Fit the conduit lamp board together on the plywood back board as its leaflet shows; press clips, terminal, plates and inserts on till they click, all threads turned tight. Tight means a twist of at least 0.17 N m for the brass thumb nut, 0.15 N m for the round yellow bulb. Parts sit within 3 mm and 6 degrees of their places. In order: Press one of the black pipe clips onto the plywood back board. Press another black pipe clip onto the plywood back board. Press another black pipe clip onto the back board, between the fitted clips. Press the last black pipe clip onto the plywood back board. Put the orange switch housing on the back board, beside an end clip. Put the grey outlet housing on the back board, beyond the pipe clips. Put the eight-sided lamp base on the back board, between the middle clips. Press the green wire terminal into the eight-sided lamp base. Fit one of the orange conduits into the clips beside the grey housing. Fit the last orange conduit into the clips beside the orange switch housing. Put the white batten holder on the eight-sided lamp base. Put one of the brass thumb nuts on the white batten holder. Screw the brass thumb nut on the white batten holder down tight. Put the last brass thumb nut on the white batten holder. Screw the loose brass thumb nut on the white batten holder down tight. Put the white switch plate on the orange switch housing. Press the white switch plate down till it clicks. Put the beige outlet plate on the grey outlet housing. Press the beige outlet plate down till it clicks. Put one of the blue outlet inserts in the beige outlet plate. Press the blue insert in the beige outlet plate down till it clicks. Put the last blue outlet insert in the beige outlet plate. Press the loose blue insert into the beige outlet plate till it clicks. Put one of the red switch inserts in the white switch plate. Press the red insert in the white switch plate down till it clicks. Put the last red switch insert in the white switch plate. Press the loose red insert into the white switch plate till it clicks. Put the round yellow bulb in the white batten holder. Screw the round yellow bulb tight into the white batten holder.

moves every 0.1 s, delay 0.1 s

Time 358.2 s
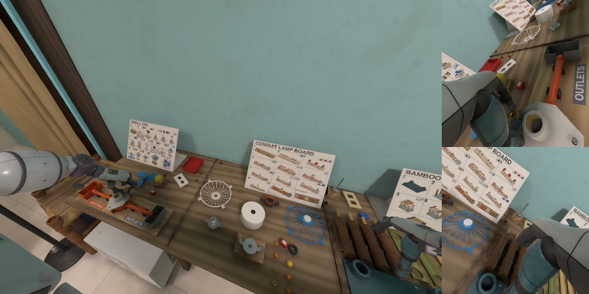C537 R639641300497600493534508594119t521486652i530630654m506630654e663550174 L370672381500600500410500457009t525463633i526424635m509444579e336551285

L500503501
L500503500t499495499i501506497
L500501500500503500500
L501501500500515500500
L501501500500528500500
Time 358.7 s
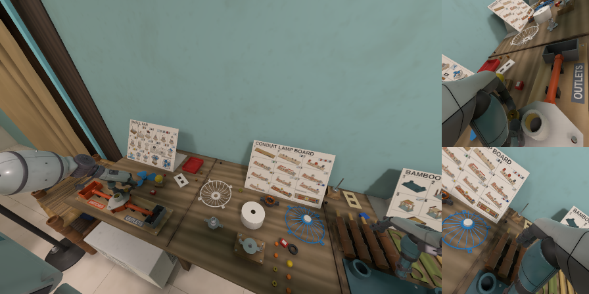C537 R639641301497600493534508594119t521486652i530630654m506630654e663550174 L370673381500600500408500462009t524464633i527424635m509444579e337551286

L502501500499534501500
L502501500499536501500
L502501499499536501500
L501501499499536501500
L501501499499535501500
